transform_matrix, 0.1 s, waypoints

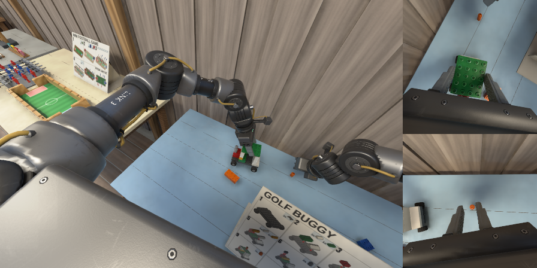R 586 -226 98, 50 3 -87, 7 -100 0, 26. L 582 -12 127, 3 -44 -90, -100 -7 0, 63. Base. Camera 119 31 717, 58 25 -77, 40 -92 0
right matrix: 0.866 0.068 0.495 0.586 0.059 -0.998 0.033 -0.226 0.496 0.001 -0.868 0.098; gripper: 0.026
left matrix: 0.066 -0.997 0.032 0.582 -0.897 -0.073 -0.435 -0.012 0.436 0.000 -0.900 0.127; gripper: 0.063
base: 0.000 0.000 0.000

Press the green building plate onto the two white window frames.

right matrix: 0.864 0.077 0.498 0.586 0.066 -0.997 0.039 -0.226 0.499 -0.001 -0.866 0.097
left matrix: 0.054 -0.998 0.029 0.583 -0.898 -0.061 -0.437 -0.011 0.438 -0.003 -0.899 0.126; gripper: 0.053
